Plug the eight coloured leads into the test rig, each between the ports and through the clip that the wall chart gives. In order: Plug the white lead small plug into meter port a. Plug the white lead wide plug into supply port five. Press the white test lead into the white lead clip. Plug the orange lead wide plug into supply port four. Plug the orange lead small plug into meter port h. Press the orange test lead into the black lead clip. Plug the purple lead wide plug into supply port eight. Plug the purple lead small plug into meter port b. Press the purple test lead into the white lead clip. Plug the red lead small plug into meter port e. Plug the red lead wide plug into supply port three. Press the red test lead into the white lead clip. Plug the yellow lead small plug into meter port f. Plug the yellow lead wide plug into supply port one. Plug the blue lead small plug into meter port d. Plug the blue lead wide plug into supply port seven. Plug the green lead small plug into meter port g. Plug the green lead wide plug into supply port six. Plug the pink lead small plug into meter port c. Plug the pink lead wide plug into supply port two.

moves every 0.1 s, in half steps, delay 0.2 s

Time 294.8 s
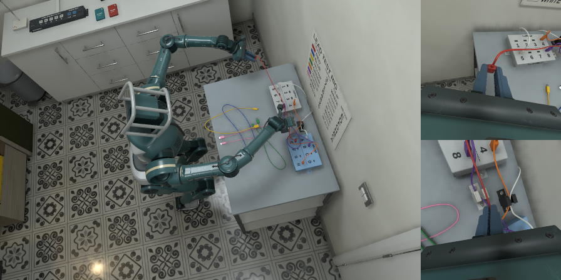C565 R540908442537585537591459504002e463862371 L500893538576564488485499401015e384858553

L502520492
R500500500
L500502498
hold
hold
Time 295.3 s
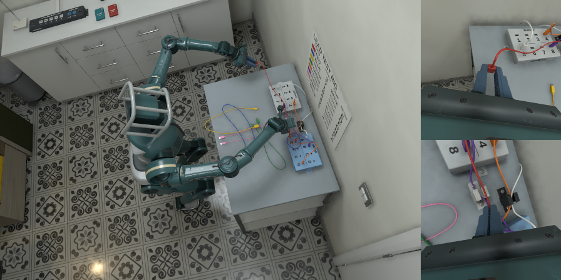C565 R541911441538585536591458503002e463863371 L500900535576564488485499401015e385860552

R498508502 L500500500
R496516501498500500500
R496520499
R498516498
R498512498
R498510500
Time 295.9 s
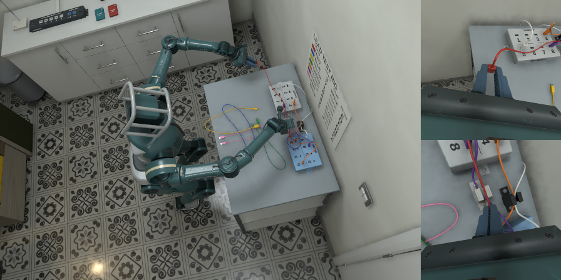C565 R540913442538585535591458504002e463864371 L500900534576564488485499401015e385860552

R502510500
R506512501
R504512501
R498510500
R490506498
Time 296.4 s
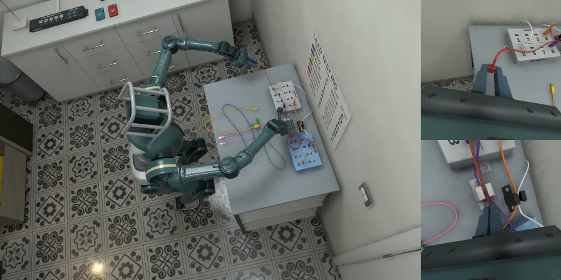C565 R540916442538585535591458504002e463866372 L500900534576564488485499401015e385860552

R486502497
R490500498
hold
hold
R496500499 L492502490502500502500
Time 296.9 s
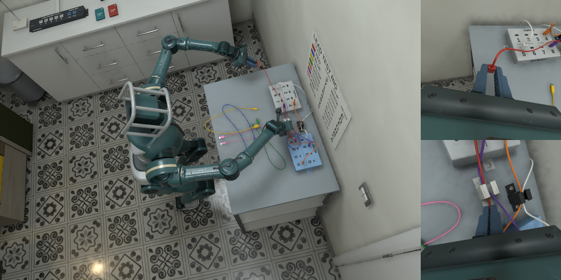C565 R538917441538585535591458504002e464866369 L500900534576564488485499401015e385860552

R492500498 L482504478503502507500
R490502498 L467506459505504513500
R486504497 L456510444506504522500
R484504497 L441514429507506528500
R484502497 L428512420508508530500e503480496
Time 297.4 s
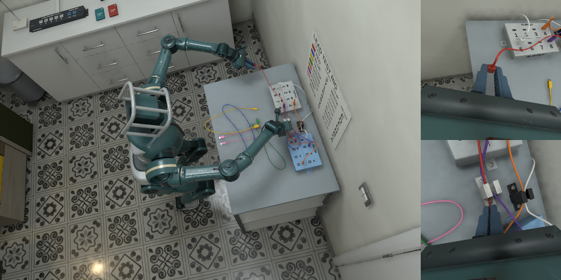C565 R537918441538585535591458504002e464865368 L497901530572568488483501401015e384859553

R488502498 L421510417508508532500e505474495
R492502498 L419508416508508532500e512474492
L419508414507508534500e520476490
R500500500500500500521 L425508416506508532500e529476486
L447508420505506525500e541474480
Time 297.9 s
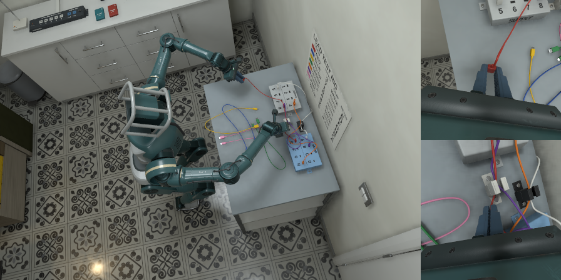C565 R534918440538585535591458504002e464865364 L479903510552585490478502403015e385854552

R502500500 L476512428504502519500
R504498501 L516512440505494507500
R506496499 L552512455503488496500
R504490499 L586506470501484486500
R501484496 L606498482500482480500
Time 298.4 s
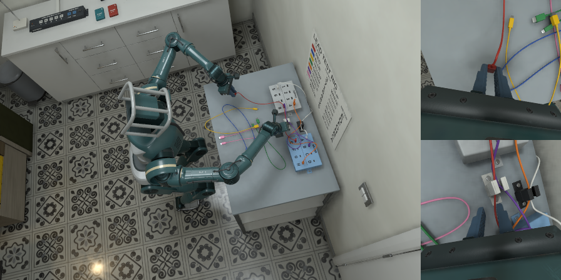C565 R534918440538585535591458504023e464865364 L469906491535594494475503403015e396848546

R494472491 L614488490500480478500e560492455
R487458485 L616484493501480476500
R484438480 L617480495501480476500
R480424476502502502503e492450468 L617480497499480475500
R478420465503510505500e489450461 L616478499497482473500
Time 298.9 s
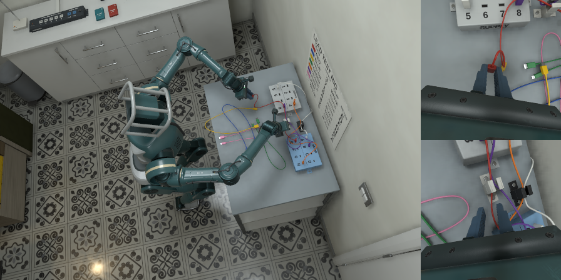C565 R534912439538585535591458504023e463862362 L495905487549587502492507401015e413847535

R477426451503520507500 L615480499497482473500
R477446432506530511500 L617484497497482473500
R476464416509540514500 L613490496497484475500
R474478405511546516500 L600496498496486477500e542520435
R473484401511550516500 L584504500498488481500e535524440
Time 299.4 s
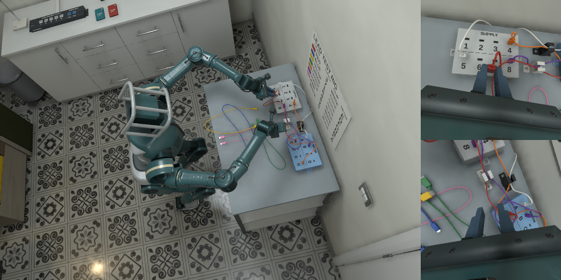C565 R528894428539586533592462490026e460851350 L525900486566575511510505401015e426850520

R473488401511550516500 L563518502499492485500
R473490399509552514500 L544530503500496490500
R473490399509552514500 L526532503499498494500
R473486399512552513500 L513530505
R474486397512552511500 L507524504
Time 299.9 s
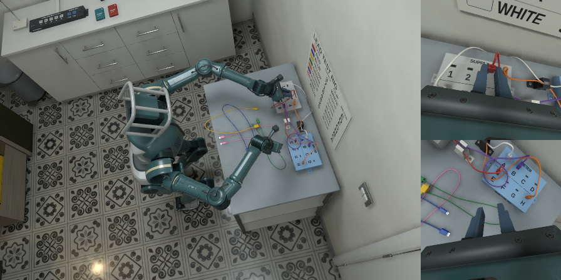C565 R521890402540588524582477448026e452847330 L545903485575565515519501402015e435858506

R473488399513552509500 L505516503
R473488399513552509500e448502443
R473488401511552508500
R477488412509546506500
R480490427509540506500
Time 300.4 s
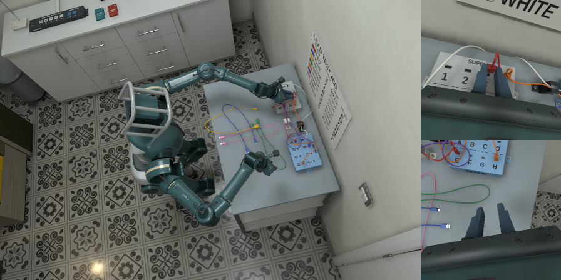C565 R514886375542589516550491414026e439848313 L547908486575564515520500402015e436862504

R486492446507528504500
R491494464504518501500
R495498483
R499500496500504502500
hold
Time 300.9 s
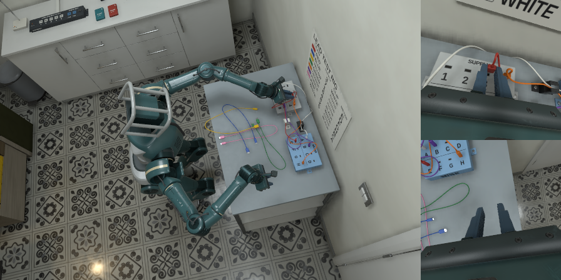C565 R509884358543590509521500402026e430851304 L547908486575564515520500402015e436862504

R500502500500500500500
hold
R500500500
hold
L495504503
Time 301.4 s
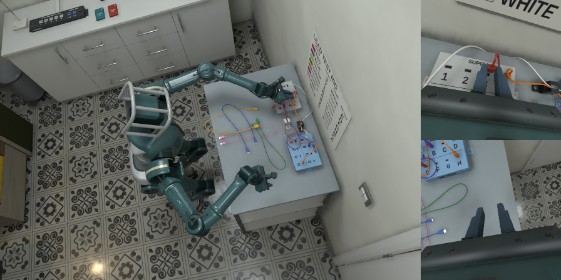C565 R509884357543590508520500402026e430851304 L547908486575564515520500402015e436862504

L493506507
L495508507
L500508502
L500510498
L502510498
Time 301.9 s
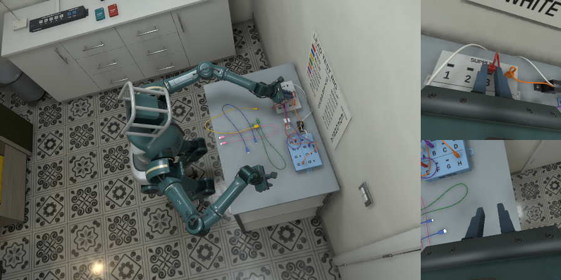C565 R509884357543590508520500402026e430851304 L546909487575564515520500402015e436862505

L502512500
L502514500
L500516500
L500522500
L500530500
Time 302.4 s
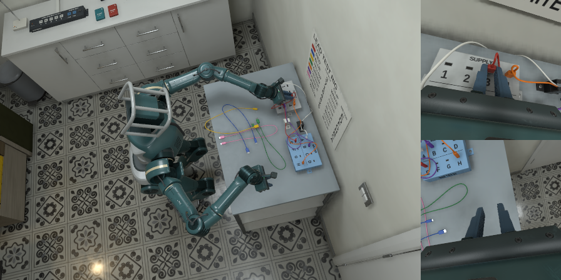C565 R509884357543590508520500402026e430851304 L547912487576564515520500402015e436863505

L500538500
L500536500
hold
L498520500
L500514500
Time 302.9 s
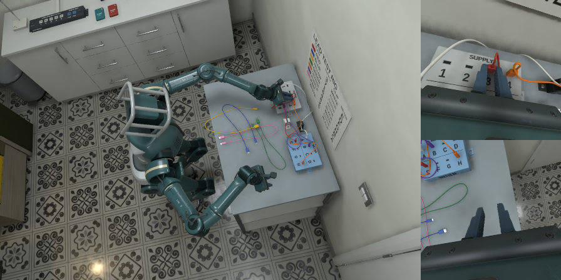C565 R509883357543590508520500402026e430851304 L547914487577562516520500402015e436865505

L500506500
L500498500
L498496500
hold
hold
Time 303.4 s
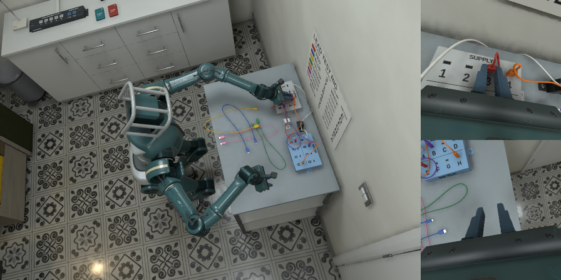C565 R509884357543590508520500402026e430851304 L547914487575564515520500402015e436864504

L500498500
hold
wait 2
R498502508498494500500 L498498500500500500510
R498502518494488499500 L498498500500500500509
R497504534489480496500
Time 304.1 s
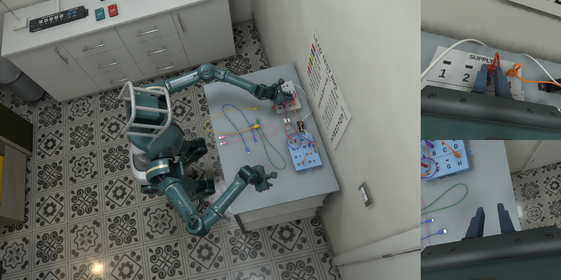C565 R509884357543590508520500402026e430851304 L547914487575564515520500402015e436864504

R494508548483472494500
R494510562479462492500 L492496498
R492510572477456491500 L484486497
R491510576475454493500 L473468494
R491512576475454493500 L465454493
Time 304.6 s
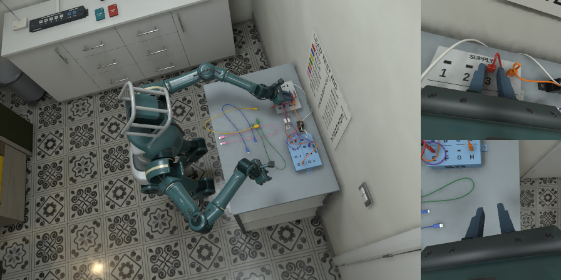C565 R508885367544589507539487409026e434849308 L546913486575564515520500402024e436864505

R493512576473454493500e533478541 L453438499500500502500
R493510576473454493500e533476547 L444432505499500504505
R493508576473454493500e533478551 L433432521498500508500
R491512574473456493500 L423442540498500512500
R493512576473456493500 L412458560497500516500
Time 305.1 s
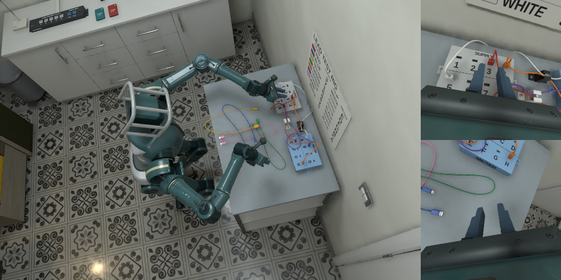C565 R506888387548588505570465438026e443845319 L536900486575565515520500402025e430854515

R493510576473454493500 L405472575496500518500
R493510576473454494500 L404480583498500520500e420478574
R491510576471456494500 L401482586498500522500
R493510576471456494500 L401484586495500524500
R493510576471456494500 L399486588495500524500
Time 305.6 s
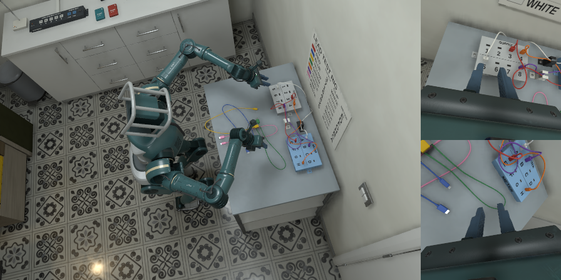C565 R504891407552586503585450482026e452841334 L513890501566574514520500402029e413846534

R493510574471456494500 L399484586496500522500
R491510574471456494500e511486576 L401484584496500522500
R493512576471456494500 L411486576496500520500
R493510576471458494500 L426488565496500518500
R493512576469458494500 L445490548497500514500
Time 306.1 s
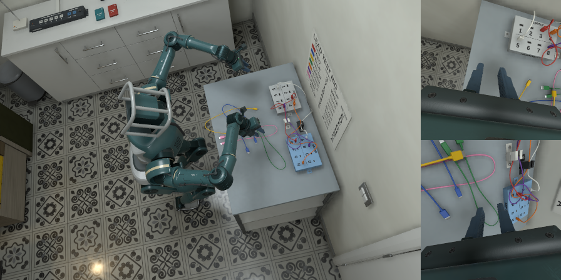C565 R502893427555584501580447529026e457838353 L487886523551585511520500402029e391847548

R493510576468458496500 L465494532
R493510576468458496500 L483498515501500504500
R493510576468458496500 L495500505
R493510574468458496500
R493512574468458496500
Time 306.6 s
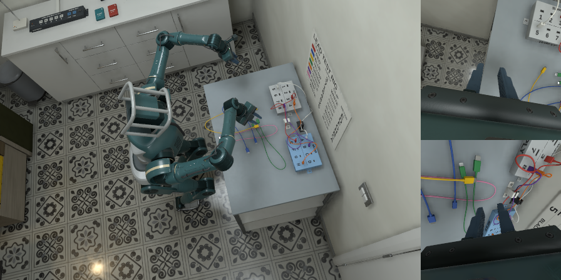C565 R500896447559581499558459570026e457838374 L474883534543590509520500402029e381850552

R494518572468460496500
R494526568470462496500
R494538560472466496500
R496548550476470497500
R496552540480476498500
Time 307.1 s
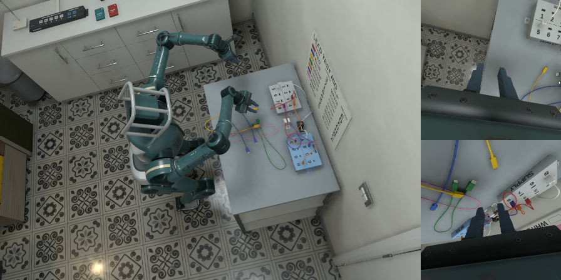C565 R498900466562578497527482595026e454842394 L474883534542590509520501402029e381850552

R496550530486482499500
R496538520490488498500
R498526512494492499500
R500512508
hold
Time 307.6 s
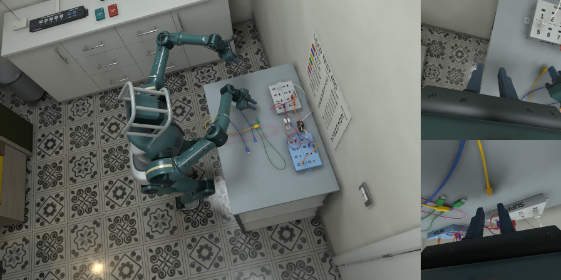C565 R497913475564577496508499600026e450850406 L474883534542590509520501402029e381850552

R500500500
hold
R500500500500502500500
R498508500500508500500
R496518499500514500500
R494528499498518500500
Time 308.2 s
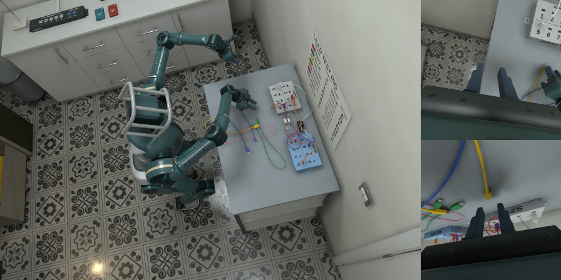C565 R497914476564577496507500600026e450852407 L474883534542590509520501402029e381850552

R494532499498518500500e491538523
R496528499500510500500e500536512
R500518500
hold
R500502500
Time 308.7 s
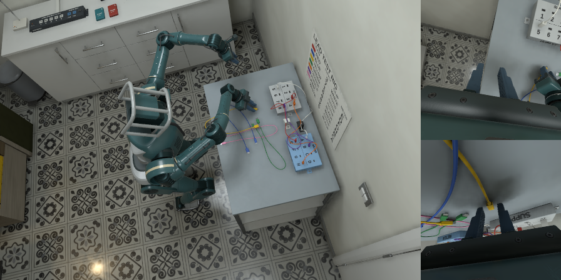C565 R496921476563577487519500598026e448858412 L474883534542590509520501402029e381850552

R500500500500500500474
hold
hold
hold
hold
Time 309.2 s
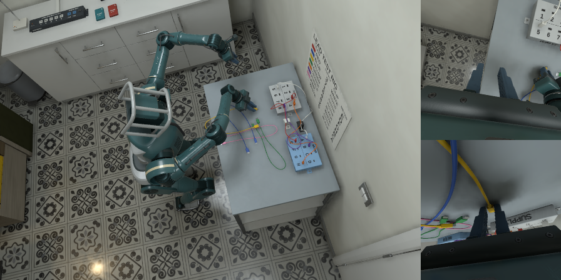C565 R496921476563577488519500598012e448859412 L474883534542590509520501402029e381850552

hold
R500492500502502498500
R500482500505504497500
R500462500511508496500
R502444500517510495500
R502420500524516493500
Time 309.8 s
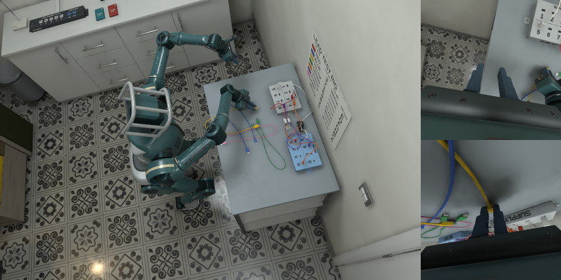C565 R496919476564576488521497598011e448858411 L474883534542590509520501402029e381850552

R502402502530520492500
R502386502536522491500
R502380502541522490500
R500376502543524490500
R498374500542524492500
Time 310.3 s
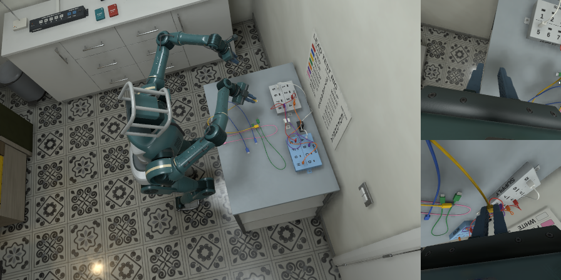C565 R496895477568573498535470589011e450846405 L474883534542590509520501402029e381850552

R498374498542524494500
R498374498542522494500
R496374497544522495500
R497372495544522495500
R495374493544520495500
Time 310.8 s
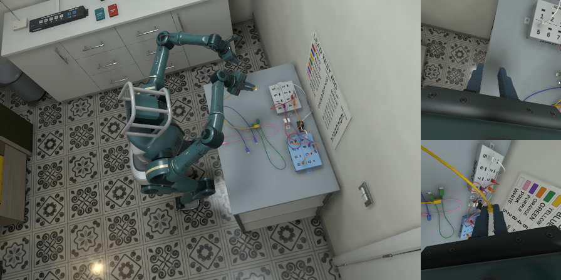C565 R496862476573567511548438562011e448832396 L474883534542590509520501402029e381850552

R493374493546520497500
R491374492546520497500
R492374490545518499500
R490376490545516499500
R490374488547516501500
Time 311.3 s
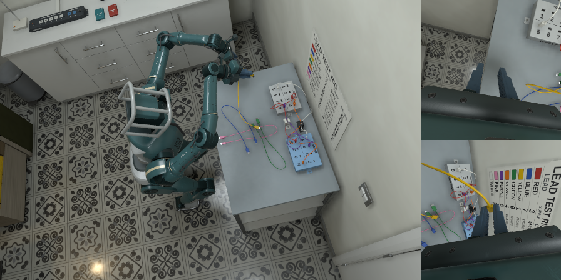C565 R494829474578558522554419523011e443821391 L474883534542590509520501402029e381850552

R487374485547516501500
R485376483547516501500
R482376480547514501500
R480378476548514504500
R477384473548512504500
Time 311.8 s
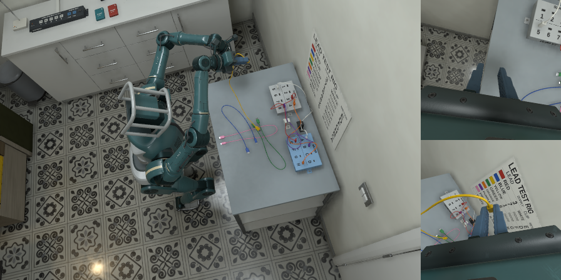C565 R490797470581548533555419480011e435812389 L474883534542590509520501402029e381850551

R475392471546512503500
R473406470542510504500
R473422470538508506500
R477444473528504504500
R482460476520504502500
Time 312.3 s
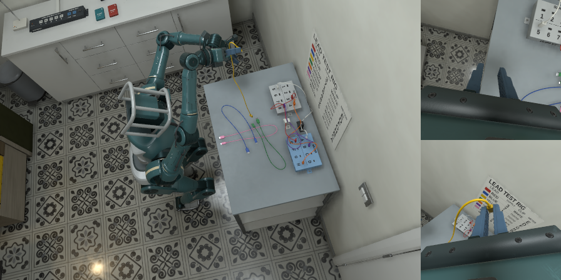C565 R484770463583536542555437445011e426805389 L474883534542590509520501402029e381850551

R489476484
R492486490504500501500
R497496495
hold
hold
